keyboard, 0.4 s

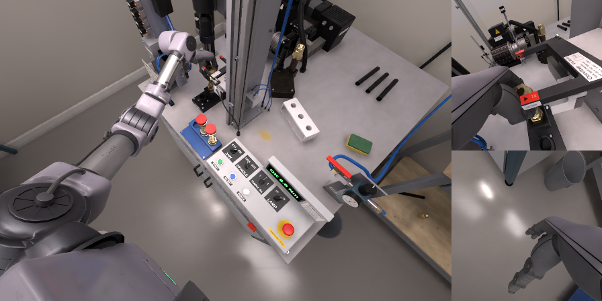R 221 1046 -438, -28 71 -64, 51 68 53, 96, tips 15 -12 123, 26 106 124, 5 106 125, -16 106 122, -40 102 103. L -64 638 612, 20 96 -18, -67 0 -75, 16, tips 15 -30 124, 22 -60 125, 5 -61 125, -11 -40 64, -27 -37 57. Base. Head 40 68. Camera 1635, 0 93 37, 100 0 0

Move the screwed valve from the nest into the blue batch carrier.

L> r8 x15 thumb 0 -3 -1 index 0 2 -1 middle 0 2 -1 ring 0 0 -4 little 0 0 -1
